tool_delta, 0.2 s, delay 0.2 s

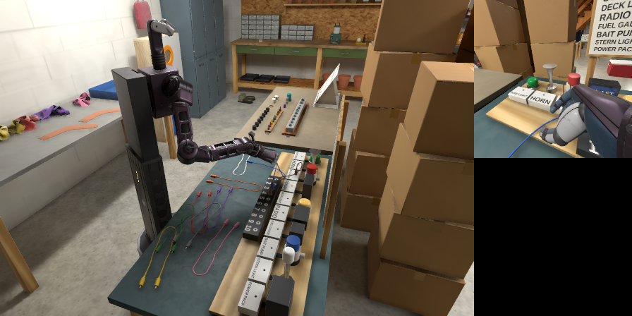R 158 724 1258, 20 73 65, 96 -1 -29, 18, tips 13 18 104, 13 61 106, 6 37 62, -8 33 56, -18 32 50. Base. Camera 838, -1 50 87, 100 2 0

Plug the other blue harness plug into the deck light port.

R506489516525499475499t500500500i500500500m500500500l500500500 B500500500
